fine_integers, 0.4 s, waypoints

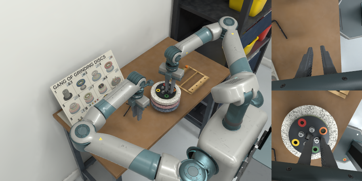R 479 -229 132, 0 0 -100, -99 -16 0, 20. L 493 39 147, 0 0 -100, -100 7 0, 22. Base. Camera -75 694 1275, 45 -51 -73, -77 -64 -2
47871,-22919,13212,-23870,20393,7,1988,49322,3926,14673,21365,-23013,0,2179,0,0,0

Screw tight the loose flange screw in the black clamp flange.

47861,-22910,13217,-30837,5945,-2,1988,49323,3920,14677,21363,-23009,9,2179,13,-5,-4
